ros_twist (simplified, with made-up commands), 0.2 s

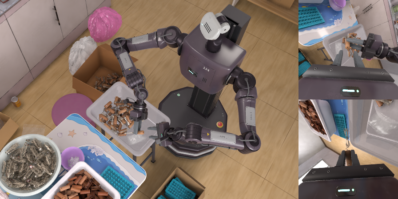R 546 -72 212, 59 40 -70, -76 0 -65, 17. L 526 4 274, 11 -71 -70, -50 -65 57, 34. Camera 1114 388 1842, -40 -28 -87, -64 77 5

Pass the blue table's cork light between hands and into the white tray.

right_twist: {linear: {x: -0.013, y: -0.001, z: 0.005}, angular: {x: 0.07, y: 0.01, z: -0.06}}
right_gripper: {position: 0.011}
left_twist: {linear: {x: 0.006, y: -0.030, z: -0.029}, angular: {x: 0.00, y: 0.00, z: 0.00}}
left_gripper: {position: 0.034}
